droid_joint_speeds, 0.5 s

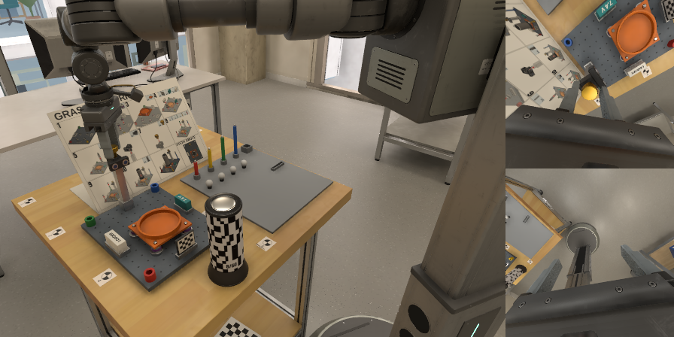R joints 134 35 -89 141 -76 42 -159, 330 -202 489, 0 0 -100, 0 -100 0, 110. L joints 88 79 -101 73 -77 3 154, 391 687 203, 0 0 -100, -94 35 0, 37. Torso joints 944. Base. Camera -428 604 601, 80 -28 -53, -34 -94 -1

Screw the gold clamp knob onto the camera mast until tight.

[0.00, 0.00, 0.00, 0.00, 0.00, 0.00, 0.00, 0.00, -0.01, 0.00, 0.01, 0.00, -0.01, 0.00, 0.00, 1.00, 0.000, 0.000, 0.000, 0.000]
